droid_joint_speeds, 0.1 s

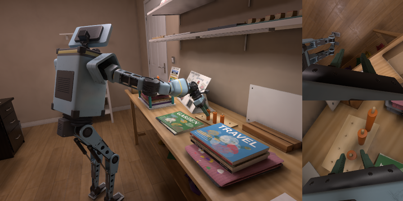R joints 39 73 -24 63 44 -65 70, 403 -808 63, 11 -55 -82, -98 -19 0, 46. L joints 106 66 -65 126 104 -107 -29, 361 299 292, 0 -2 -100, 100 -2 0, 50. Torso joints 469. Base. Camera -669 -1200 535, 73 61 -31, 62 -78 -7

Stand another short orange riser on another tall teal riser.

[-0.14, 0.06, 0.04, 0.05, 0.09, 0.16, 0.00, 0.95, 0.00, 0.00, 0.00, 0.00, 0.00, 0.00, 0.00, 0.54, 0.000, 0.000, 0.000, 0.00]
